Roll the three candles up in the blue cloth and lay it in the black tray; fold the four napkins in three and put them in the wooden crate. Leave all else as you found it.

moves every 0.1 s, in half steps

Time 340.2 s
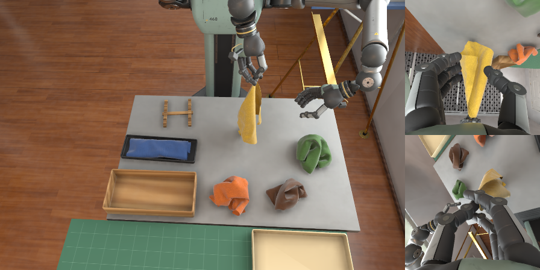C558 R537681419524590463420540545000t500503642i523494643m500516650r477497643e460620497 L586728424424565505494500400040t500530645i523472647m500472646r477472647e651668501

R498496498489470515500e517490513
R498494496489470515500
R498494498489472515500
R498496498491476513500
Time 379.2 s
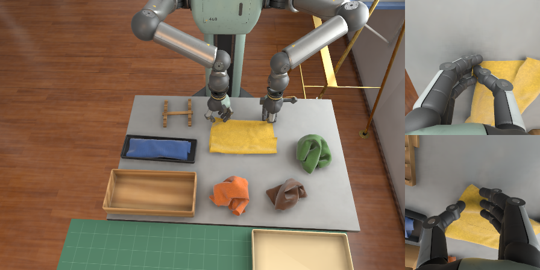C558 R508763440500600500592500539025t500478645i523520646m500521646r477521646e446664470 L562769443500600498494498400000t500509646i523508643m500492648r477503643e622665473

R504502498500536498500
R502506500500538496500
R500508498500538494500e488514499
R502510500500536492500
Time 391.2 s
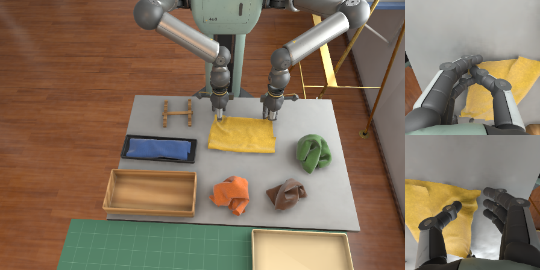C558 R509766447500600500499500600039t500471645i523528646m500527647r477528647e449655472 L562764442500600498494498400000t500504643i523508643m500489650r477503643e623663474

R498516502504494500500
R500516500504500498500
R500510500504500498500
R498504502502500500500
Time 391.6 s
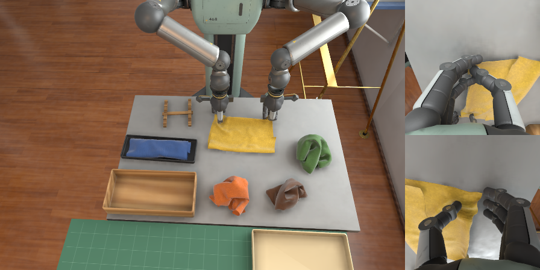C558 R509769447501600503497497600039t500471645i523528646m500527647r477528647e450658471 L562764442500600498494498400000t500504643i523508643m500489650r477503643e623663474

hold
hold
Rm500499500r500499500
R498500500t500503500i500496500m500496500r500496500
Rt500504500i500495500m500494500r500495500
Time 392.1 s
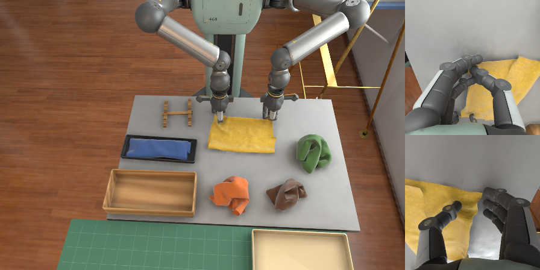C558 R509769447500600503497497600038t500471645i523527646m500526647r477527647e450658471 L562764442500600498494498400000t500504643i523508643m500489650r477503643e623663474

R500502498t500504500m500494500r500495500
R500500498t500504500i500495500m500494500r500495500
R498500498t500504501i500495500m500494500r500495500
R498500498t500504501i500495500m500494500r500495500
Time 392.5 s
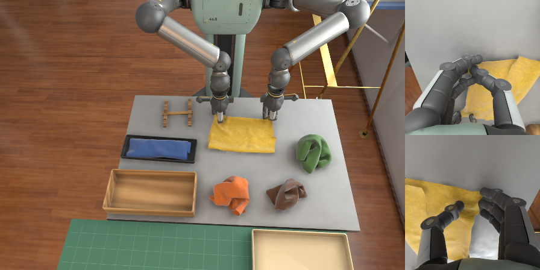C558 R509769446500600503497497600026t500476645i523521646m500519647r477521647e450658471 L562764442500600498494498400000t500504643i523508643m500489650r477503643e623663474

R498502498t500504500i500495500m500494500r500495500
Rt500505500i500495500m500494500r500495500
R498504498t500505500i500495500m500494500r500495500
Ri500495500m500494500r500495500
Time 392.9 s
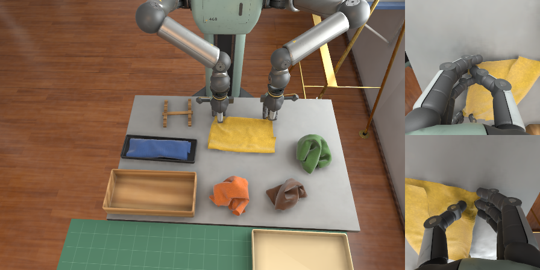C558 R509769446500600503497497600016t500480645i523516647m500513647r477516647e450658471 L562764442500600498494498400000t500504643i523508643m500489650r477503643e623663474

R498502500t500504501i500495500m500494500r500494500
R498502500t500504501i500495500m500494500r500494500
R498504498t500504500i500495500m500494499r500494500
R498504498t500505500i500495500m500493499r500494500
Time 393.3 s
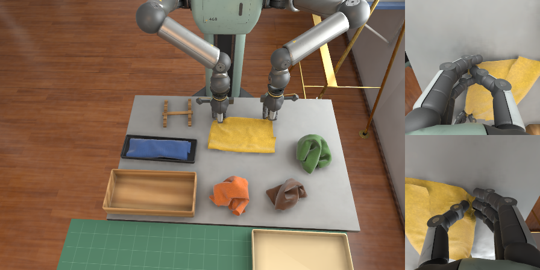C558 R509769444500600503497497600003t500486645i523510647m500506647r477508647e451658471 L562764442500600498494498400000t500504643i523508643m500489650r477503643e623663474

Rt500505500i500495500m500494499r500494499
R498502502i500495500r500494500
Rt500499500i500495500r500495500
Rt500499500i500495500
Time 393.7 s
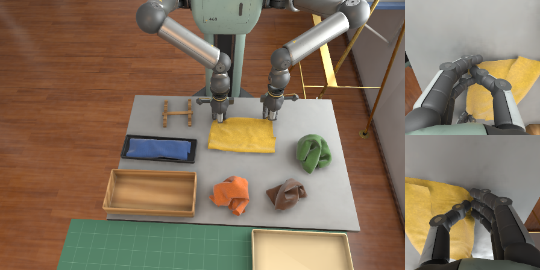C558 R509769444500600503497497600000t500488645i523504647m500504648r477502647e451658471 L562764442500600498494498400000t500504643i523508643m500489650r477503643e623663474

Rt500505498i500498499m500495498r500498499
Rt500511496i500496498m500493497r500496498
Rt500517493i500494496m500490495r500494496
Rt500516493
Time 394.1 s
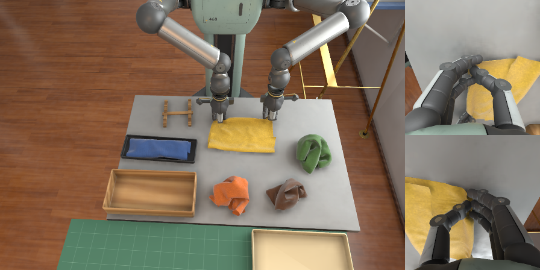C558 R509769444500600503496497600000t500490644i523499645m500503647r477498645e451658471 L562764442500600498494498400000t500504643i523508643m500489650r477503643e623663474

R498502502m500489495
Rr500498499
hold
hold
R498502504498500500500
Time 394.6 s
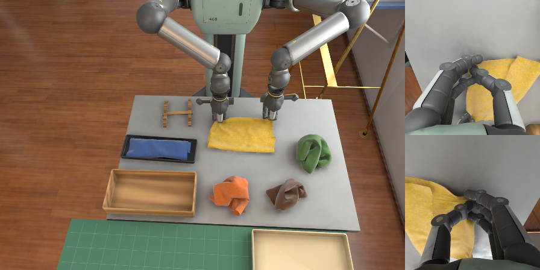C558 R509769444500600503497497600000t500493643i523496643m500504647r477494643e451658471 L562764442500600498494498400000t500504643i523508643m500489650r477503643e623663474

R498502504494500500500
R498500502490502501500t500508496i500503501m500492496r500504501
R498500504488502501500t500503500i500507503m500498498r500509503
R498498504486500501500t500495502i500514504m500505499r500515504
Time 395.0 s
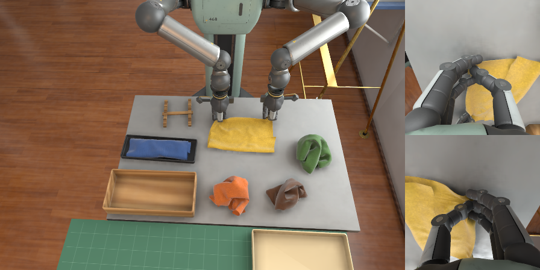C558 R509769444500600495497505600000t500493644i523500645m500506647r477500645e450657471 L562764442500600498494498400000t500504643i523508643m500489650r477503643e623663474

R496498502486500501500t500498502i500509503m500502500r500510503
R496496502484500501500t500495501i500509501m500504499r500509501
R498496502484500501500t500498500i500502500m500501499r500503500
R500496504484500501500t500495500i500505500m500504500r500505500
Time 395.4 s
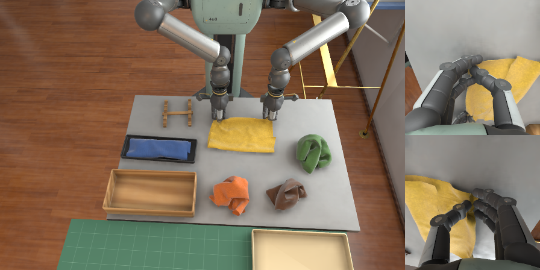C558 R509769444499599484497516599003t500489645i523509646m500509646r477509646e450656472 L562764442500600498494498400000t500504643i523508643m500489650r477503643e623663474

R498496502484500501500t500499500i500501500m500501500r500501500
R498496502486500501500t500496500i500504500m500504500r500504500
R498496502490500501500t500498500i500502500m500502500r500502500
R498498502500500500500t500495500i500505500m500505500r500505500
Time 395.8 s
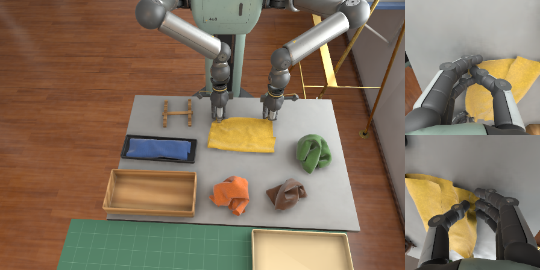C558 R509768444498597476497524597009t500486645i523513646m500513647r477513646e451654472 L562764442500600498494498400000t500504643i523508643m500489650r477503643e623663474

R498500500510500499500t500498500i500501500m500501500r500501500
R498500498516500499500t500496500i500504500m500504500r500504500
R498500500516500499500t500498500i500501500m500502500r500502500
R500500500516500499500t500495500i500505500m500505500r500505500
